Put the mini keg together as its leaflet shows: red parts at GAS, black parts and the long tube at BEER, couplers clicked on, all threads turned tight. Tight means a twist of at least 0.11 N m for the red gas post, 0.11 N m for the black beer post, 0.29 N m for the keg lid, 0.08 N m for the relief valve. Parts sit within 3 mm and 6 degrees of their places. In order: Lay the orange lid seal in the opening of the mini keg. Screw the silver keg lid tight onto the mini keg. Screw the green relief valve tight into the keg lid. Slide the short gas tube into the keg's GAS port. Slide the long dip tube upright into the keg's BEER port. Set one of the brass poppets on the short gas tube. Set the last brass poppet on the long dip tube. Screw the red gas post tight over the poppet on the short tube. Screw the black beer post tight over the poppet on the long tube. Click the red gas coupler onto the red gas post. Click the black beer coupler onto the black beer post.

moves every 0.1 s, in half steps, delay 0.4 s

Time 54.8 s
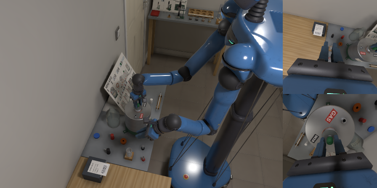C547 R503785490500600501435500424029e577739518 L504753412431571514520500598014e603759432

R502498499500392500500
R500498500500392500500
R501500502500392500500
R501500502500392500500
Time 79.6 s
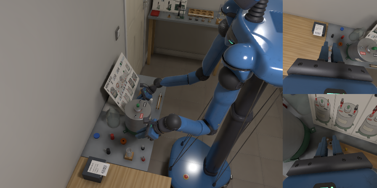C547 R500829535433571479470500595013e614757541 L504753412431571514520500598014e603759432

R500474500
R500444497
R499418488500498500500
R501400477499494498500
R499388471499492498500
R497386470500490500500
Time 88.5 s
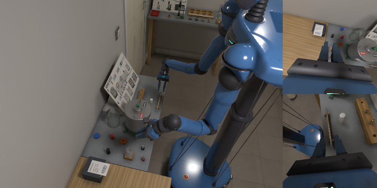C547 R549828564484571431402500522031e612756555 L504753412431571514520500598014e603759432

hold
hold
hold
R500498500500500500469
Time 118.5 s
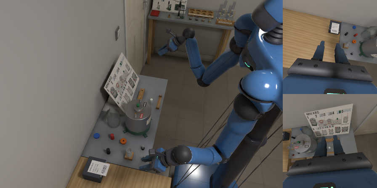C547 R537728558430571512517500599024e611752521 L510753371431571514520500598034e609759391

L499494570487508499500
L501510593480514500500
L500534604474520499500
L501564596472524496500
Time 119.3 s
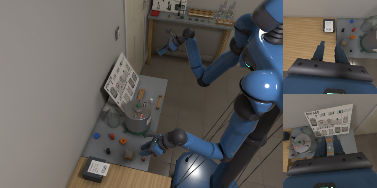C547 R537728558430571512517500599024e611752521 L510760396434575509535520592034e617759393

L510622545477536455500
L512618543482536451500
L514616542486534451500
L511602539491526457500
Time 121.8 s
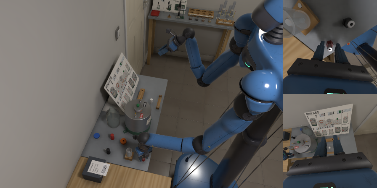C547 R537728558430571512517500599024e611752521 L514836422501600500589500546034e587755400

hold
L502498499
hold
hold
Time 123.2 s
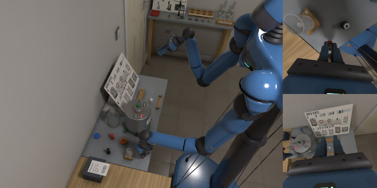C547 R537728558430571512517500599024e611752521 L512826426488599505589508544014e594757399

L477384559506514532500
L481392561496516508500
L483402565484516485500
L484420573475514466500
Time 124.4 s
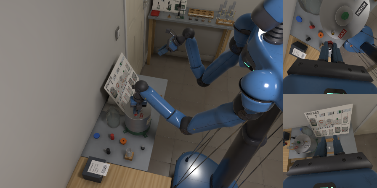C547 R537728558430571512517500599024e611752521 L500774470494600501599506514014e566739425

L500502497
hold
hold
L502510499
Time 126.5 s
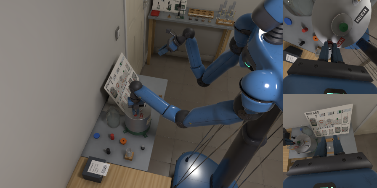C547 R537728558430571512517500599024e611752521 L500786474500600499599500513014e564737428

hold
hold
L502504499500546500500
L502504499500590500500
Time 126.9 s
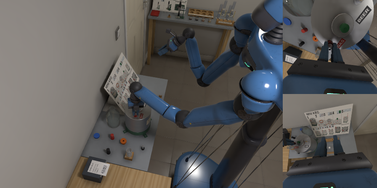C547 R537728558430571512517500599024e611752521 L500787474500600499599500513014e565737428

L500504500500604500500
L500504500500606500500
L500504500500606500500
L500504500500606500500
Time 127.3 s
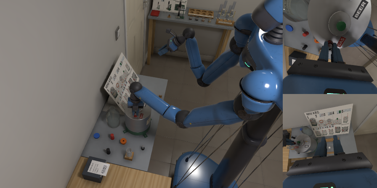C547 R537728558430571512517500599024e612752521 L500787474499600499598501480014e565737427

L500504500500606500500
L500504500500606500500
L498504501500604500500
L498504501500604500500
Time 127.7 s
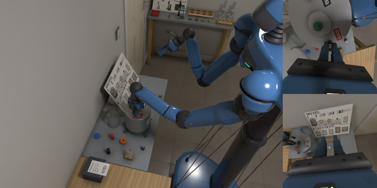C547 R538728558430571512517500599024e612752521 L500787473499600500553500415014e565737427

L500504503500606500500
L500504503500606500500
L500504503500606500500
L500504503500606500500
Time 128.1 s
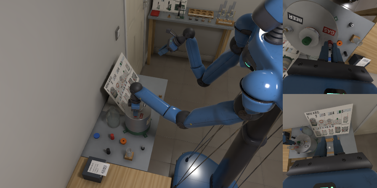C547 R538728558430571512517500599024e612752521 L500787473499600501476500403014e565738427

L500502503500606500500
L501502504500606500500
L502502503500606500500
L502502503502606499500
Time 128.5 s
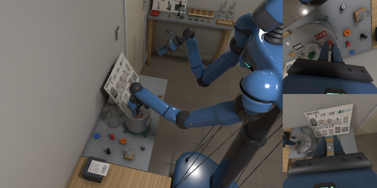C547 R537728558430571512517500599024e611752521 L500787473500600501413500450014e565737427

L502502503500606500500
L502502503500606500500
L504502502500606500500
L504502502500606500500
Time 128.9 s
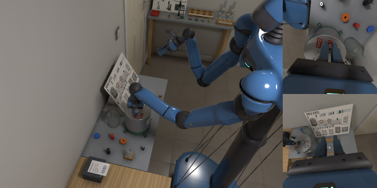C547 R537728558430571512517500599024e611752521 L500787473501600501404500528014e564737427

L504502502499606498500
L504502502499606498500
L506502501499606498500
L506502501499598498500
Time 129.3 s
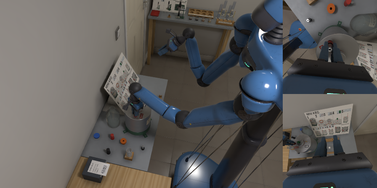C547 R537728558430571512517500599024e611752521 L500787473500600500454500589014e564737427

L504502499499562498500
hold
hold
hold
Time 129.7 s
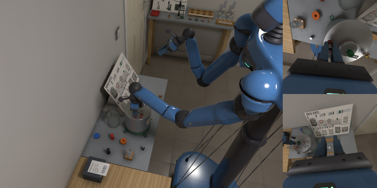C547 R537728558430571512517500599024e611752521 L500787473500600499530501595014e564737428

L502498499500500500500
hold
hold
hold
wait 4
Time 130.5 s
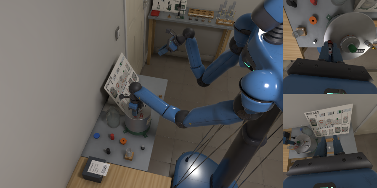C547 R537728558430571512517500599024e611752521 L500787473500600500539500592014e564737427

L502498499500500500518
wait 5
L500500500500490500500
L502504499499454498500
L503506500499418498500
L503504500500404500500
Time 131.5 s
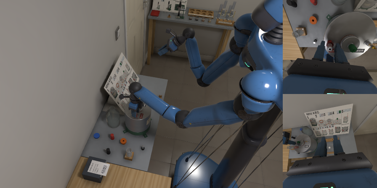C547 R537728558430571512517500599024e611752521 L500787473500600499539500592032e564737427

L500500500501402502500
L500500500500400500500
L502502499500400500500
L500502500500400500500
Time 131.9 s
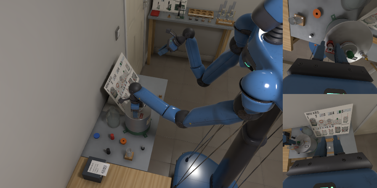C547 R537728558430571512517500599024e611752521 L500788473501600499487501599032e564737427

L500502500500400500500
L500502500500400500500
L502504499500400500500
L502502499500400500500
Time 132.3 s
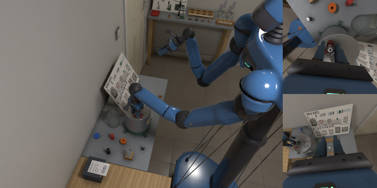C547 R537728558430571512517500599024e611752521 L500789473501600501421500562032e565737427

L500502500500400500500
L500502500500402500500
L500502500500402500500
L500502500500400500500
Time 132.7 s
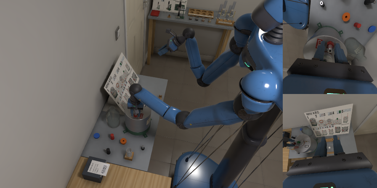C547 R537728558430571512517500599024e611752521 L500789473500600501401500489032e565738426

L500502500500400500500
L500502500500400500500
L500502500500400500500
L500500500500400500500
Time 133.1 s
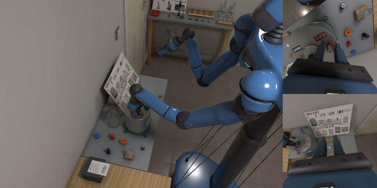C547 R537728558430571512517500599024e611752521 L500790473499600501436500423032e565738426

L500500500500402500500
L500502500500402500500
L500502500500400500500
L500502500500400500500
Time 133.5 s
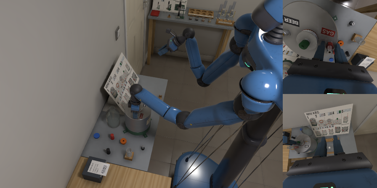C547 R537728558430571512517500599024e611752521 L500790473499600500508500400032e565738427

L502502499500400500500
L502502499500400500500
L502502499500410500500
L500502500501448502500
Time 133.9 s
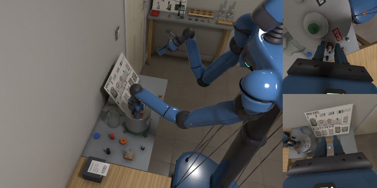C547 R537728558430571512517500599024e611752521 L500791473499600499575500434032e565737427

L500500500500484500500
hold
hold
L502500499500500500479
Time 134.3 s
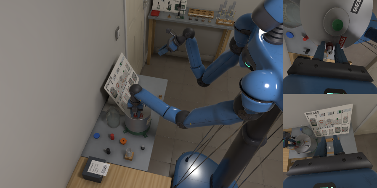C547 R537728558430571512517500599024e611752521 L500792473500600499599500489032e565738427

hold
hold
hold
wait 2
L502500499500510500500
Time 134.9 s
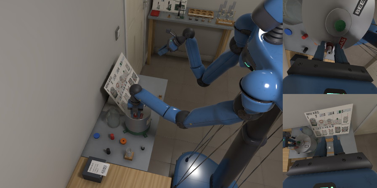C547 R537728558430571512517500599024e611752521 L500792473500600499600500491031e565737427

L502500499500548500500
L502500499500584500500
L502500499500598500500
L503500500500600500500
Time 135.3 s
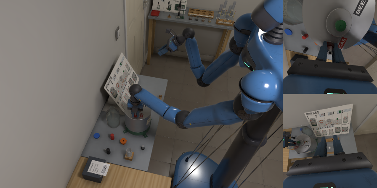C547 R537728558430571512517500599024e611752521 L500792473500600499599500487020e565737427

L503500500500600500500
L503500500500600500500
L503500500500600500500
L503500500500600500500
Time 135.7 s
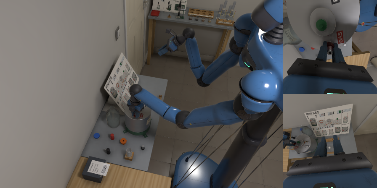C547 R537728558430571512517500599024e611752521 L500792473499600499568500426020e565738427

L503500500500600500500
L503500500502600499500
L503500500502598499500
L503500498500598500500
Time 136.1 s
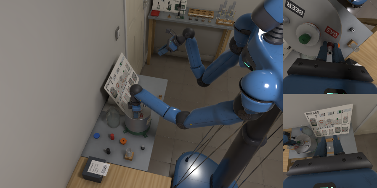C547 R537728558430571512517500599024e611752521 L500792473499600500497500400020e565738427

L503500498500600500500
L504500499500600500500
L504500499500600500500
L503500498499600498500
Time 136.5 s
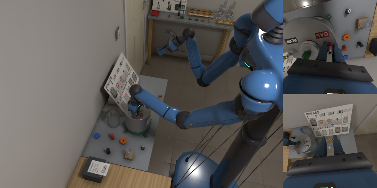C547 R537728558430571512517500599024e612752521 L500792473499600501428500430020e565738427

L503500498499600498500
L503500498500600500500
L502500499500600500500
L502500499499600498500
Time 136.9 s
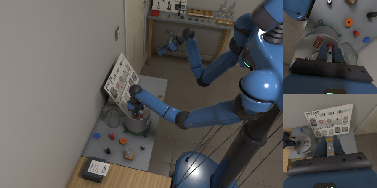C547 R537728558430571512517500599024e611752521 L500792473500600501400500500020e565738427

L502500499500600500500
L502500499500600500500
L502500499500600500500
L502500499500600500500
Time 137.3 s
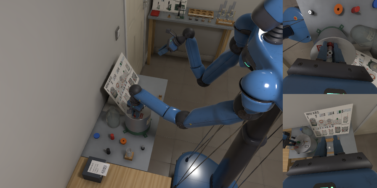C547 R537728558430571512517500599024e611752521 L500792473501600500429500570020e565737427

L502500499500600500500
L502500499500590500500
L502500499500552500500
L502500499500516500500
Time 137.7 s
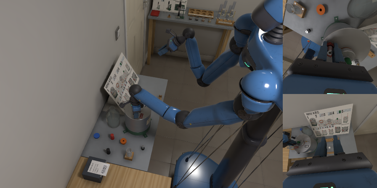C547 R537728558430571512517500599024e611752521 L500792473501600500498500600020e565737427

hold
hold
L502500499500500500512
hold
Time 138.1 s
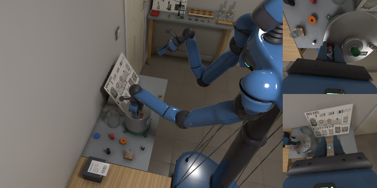C547 R537728558430571512517500599024e611752521 L500792473501600500539500592020e565737427

hold
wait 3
L500498500500490500500
L500498500500450500500
L500498500500412500500
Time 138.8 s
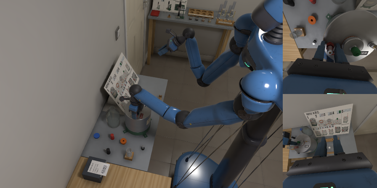C547 R537728558430571512517500599024e611752521 L500792473501600499540500592032e565737427

L500500500500398500500
L500500500500398500500
L500498500500396500500
L500498500500396500500
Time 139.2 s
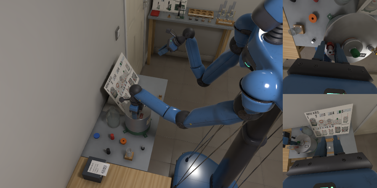C547 R537728558430571512517500599024e611752521 L500792473501600500514500599032e565737427

L500500500500396500500
L500500500500396500500
L500500500500396500500
L500500500500396500500
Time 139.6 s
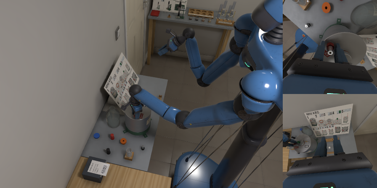C547 R537728558430571512517500599024e611752521 L500792473501600500439500579032e565738427

L500498500500396500500
L500498500500396500500
L500500500500396500500
L501500502500396500500
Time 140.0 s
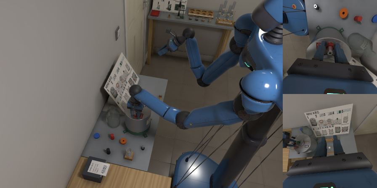C547 R537728558430571512517500599024e611752521 L500792473500600501401500510032e565738427

L500498500500396500500
L502498499500396500500
L500500500500398500500
L500500500500398500500
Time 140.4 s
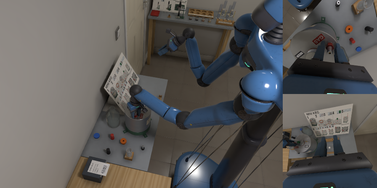C547 R537728558430571512517500599024e611752521 L500792473499600501424500435032e565738427

L500498500500396500500
L502500499500394500500
L502500499500396500500
L500500500500396500500
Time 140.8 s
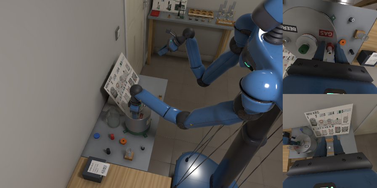C547 R537728558430571512517500599024e611752521 L500792473499600500493500400032e565738427

L499498498501396502500
L500498497501396502500
L502500499500396500500
L500500500500406500500
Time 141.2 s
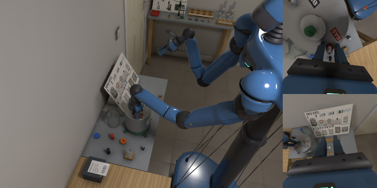C547 R537728558430571512517500599024e611752521 L500792473499600499567500426032e565738427

L500500500500446500500
hold
L500498500500498500500
hold
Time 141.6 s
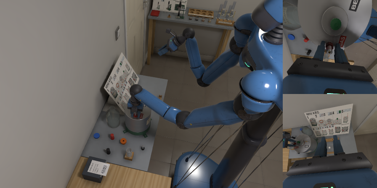C547 R537728558430571512517500599024e611752521 L500792473500600499600500497032e565738427

hold
L502500499500500500479
hold
hold
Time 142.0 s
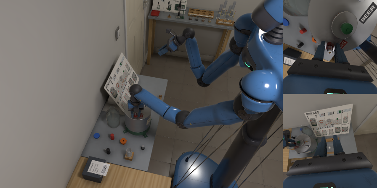C547 R537728558430571512517500599024e611752521 L500792473500600499599500512032e565737427

hold
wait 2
L501500502500510500500
L501500502500550500500
L501500502500588500500
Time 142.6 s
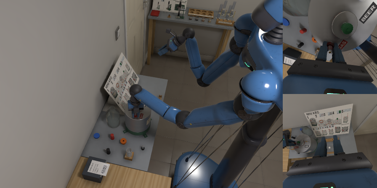C547 R537728558430571512517500599024e611752521 L500792473500600499599500512020e565738427

L501500502500602500500
L503500500500604500500
L503500500500604500500
L503500500500604500500
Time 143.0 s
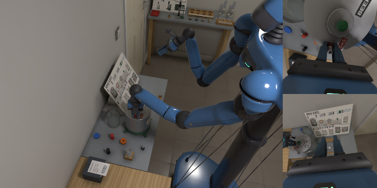C547 R537728558430571512517500599024e611752521 L500792473499600499597501476020e565738427

L503500500500606500500
L503500500500606500500
L504500499500604500500
L504500499500604500500
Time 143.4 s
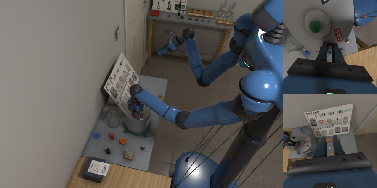C547 R537728558430571512517500599024e611752521 L500792473499600500551501414020e565738427

L504500499500606500500
L504500499500606500500
L504500499500604500500
L504500499500604500500
